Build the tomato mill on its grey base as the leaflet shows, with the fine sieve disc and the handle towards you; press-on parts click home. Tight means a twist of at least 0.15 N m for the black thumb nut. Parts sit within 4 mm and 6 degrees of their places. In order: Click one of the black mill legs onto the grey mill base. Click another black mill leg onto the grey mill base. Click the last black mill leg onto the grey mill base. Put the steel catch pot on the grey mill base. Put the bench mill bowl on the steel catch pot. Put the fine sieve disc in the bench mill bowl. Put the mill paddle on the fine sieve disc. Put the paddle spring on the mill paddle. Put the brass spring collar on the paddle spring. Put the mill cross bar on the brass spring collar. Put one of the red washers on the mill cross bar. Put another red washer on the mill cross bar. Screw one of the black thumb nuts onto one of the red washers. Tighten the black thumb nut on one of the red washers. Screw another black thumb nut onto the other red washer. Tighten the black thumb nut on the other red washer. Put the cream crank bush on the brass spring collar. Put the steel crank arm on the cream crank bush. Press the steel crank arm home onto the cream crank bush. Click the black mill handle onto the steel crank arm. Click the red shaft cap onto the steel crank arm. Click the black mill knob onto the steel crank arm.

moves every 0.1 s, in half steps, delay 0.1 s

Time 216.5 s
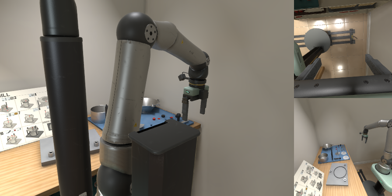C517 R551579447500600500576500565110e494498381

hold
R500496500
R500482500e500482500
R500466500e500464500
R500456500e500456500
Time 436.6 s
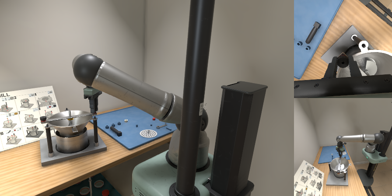C517 R433594493500600500481500402026e456525406

hold
hold
R500500500500484500500
R501500497500440500500
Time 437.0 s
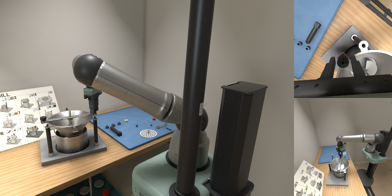C517 R433594493500600500482500402037e457525406

R501500497500406500500e516470507
R500500500500396500500
R500502500500392500500e519466512
R500500500500392500500
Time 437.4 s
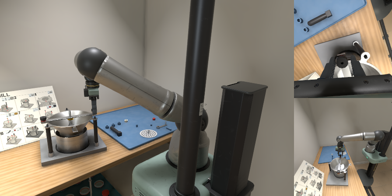C517 R433594492500600500550500414037e461517408

R500500500500392500500e521468516
R500498500500392500500
R500498500500392500500
R500500500500394500500e523470519
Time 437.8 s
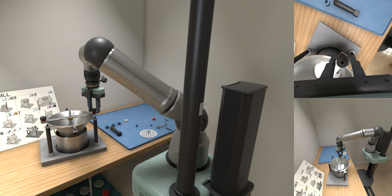C517 R433594492500600500598500480037e466509412

R500500500500394500500
R499500498500392500500
R501498502500392500500e524474523
R500500500500394500500
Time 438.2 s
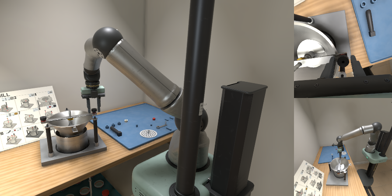C517 R433594492500600500581500559037e472503417

R499500498500394500500
R501498502500392500500e525478525
R500500500500392500500
R499500498500394500500
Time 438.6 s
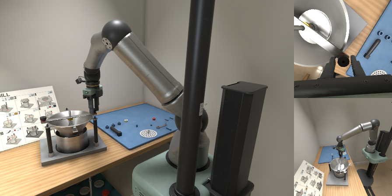C517 R433594492500600500510500599037e478498423

R501498502500394500500e523482524
R501500502500392500500
R499502498500392500500
R500500500501394502500e522488522
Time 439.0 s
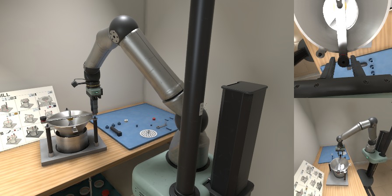C517 R433594492500600500433500574037e483494429

R500498500500394500500
R500500500500392500500
R501500502500392500500e519492521
R500500500500394500500
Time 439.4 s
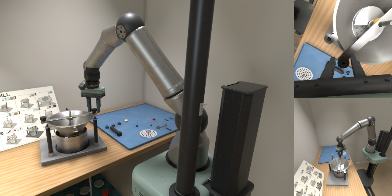C517 R433594492500600500400500500037e487492434

R499500498500412500500
R501500502500454500500
hold
R499500498500498500500
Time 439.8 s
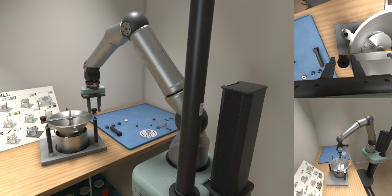C517 R433594492500600500413500450037e490491437

R500500500500500500463
hold
hold
hold
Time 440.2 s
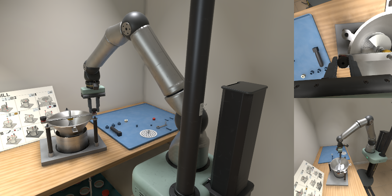C517 R433594492500600500413500450026e490491437

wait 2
R500500500500546500500
R500500500500594500500
R500500500500606500500
R500500500500606500500
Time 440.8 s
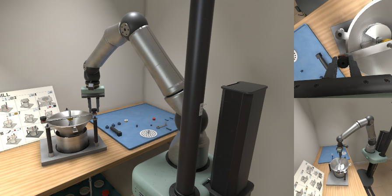C517 R433594492500600500400500494026e487492434

R503500501500608500500e478508473
R503500501500608500500
R503500501500608500500
R504500500500608500500e478512473
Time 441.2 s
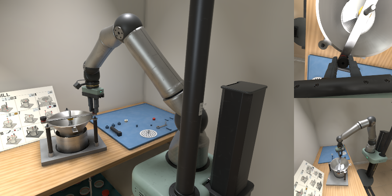C517 R433594492500600500429500570026e483494429

R504500500500606500500
R504500500500606500500
R506500499500608500500e476518470
R505500497499608498500
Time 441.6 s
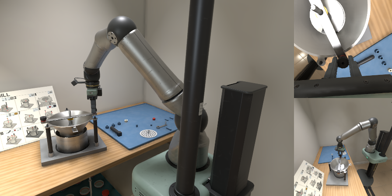C517 R433594493499600500503500600026e478498423

R505500497499608498500
R505500497499608498500e473524472
R504500495499608498500
R504500495499608498500e473530472
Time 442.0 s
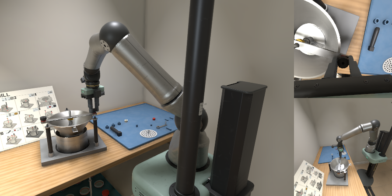C517 R433594493499600501577500564026e472503417

R504500495497606499500
R503500494497606499500e473532476
R503500494497608499500
R503500494497608499500
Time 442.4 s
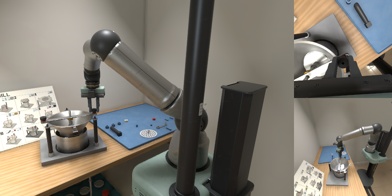C517 R433594493500600501599500486026e466510412

R502500495497606499500e475536480
R502500495497608499500
R500500496499608498500
R500500496500606500500e479536484
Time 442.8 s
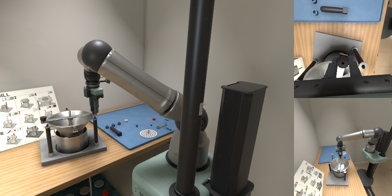C517 R434594493500600500556500417026e461517408

R500500496500608500500
R500500496498600501500e481534488
R498500497498562501500
hold
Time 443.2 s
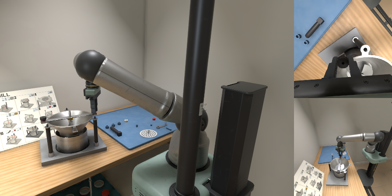C517 R434594492500600500484500401026e457524406

hold
hold
R499500498500500500511
hold
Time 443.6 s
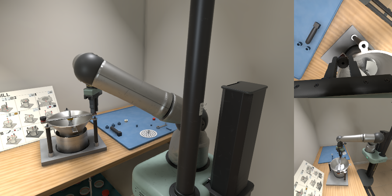C517 R433594492500600500480500402028e457525406

hold
hold
R503500501499474498500
R502500499500430500500
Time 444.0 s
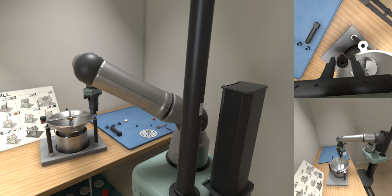C517 R433594492500600500488500401037e457524406

R500500500500400500500e518466511
R500498500500392500500
R498500501500392500500e520468514
R500500500500394500500
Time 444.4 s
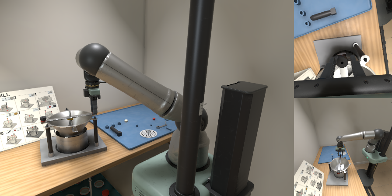C517 R433594492500600500563500422037e462516409

R500500500500394500500e522468518
R501498502500392500500
R500498500500392500500e525468520
R500500500500392500500
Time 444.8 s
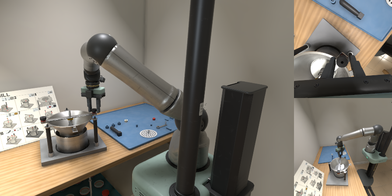C517 R433594492500600500600500494037e467508413

R500500500500394500500e523470521
R500498500500394500500
R500500500500392500500
R500500500500392500500e525478525
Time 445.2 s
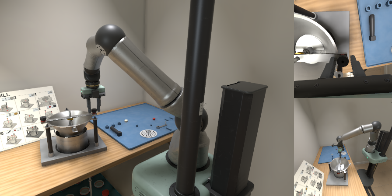C517 R433594492500600500571500570037e473501418

R500500500500394500500
R499500498500394500500
R501498502500392500500e523480524
R500498500500392500500
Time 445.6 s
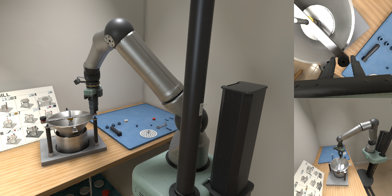C517 R434594492500600500496500600037e479497424

R499500498500394500500
R501500502500394500500e523486524
R500500500500392500500
R499500498500392500500
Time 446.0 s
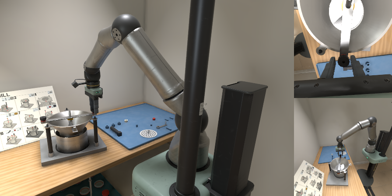C517 R433594492500600500423500564037e484494430

R500500500500394500500e519490521
R501500502500394500500
R500500500500392500500
R500498500499392503500e518494520
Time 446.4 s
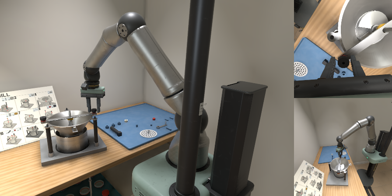C517 R433594492500600500401500486037e488492435

R500500500498418501500
R500500500500462500500
hold
hold
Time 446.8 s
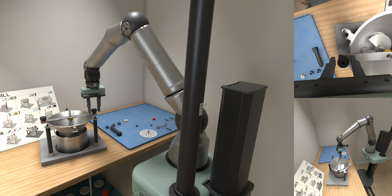C517 R433594492500600500413500450037e490491437

R500500500500502500463
hold
hold
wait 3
R500500500500546500500
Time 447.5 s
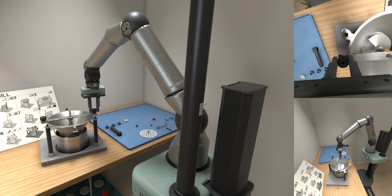C517 R433594492500600500413500451026e490491437

R500500500500592500500
R500500500500606500500
R502500499500608500500e478508473
R502500499500608500500
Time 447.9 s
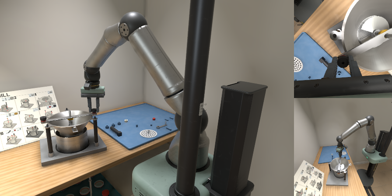C517 R433594492499600500401499515026e486492433

R502500499500608500500
R503500501500606500500e478512473
R504500500499606498500
R503500498499608498500
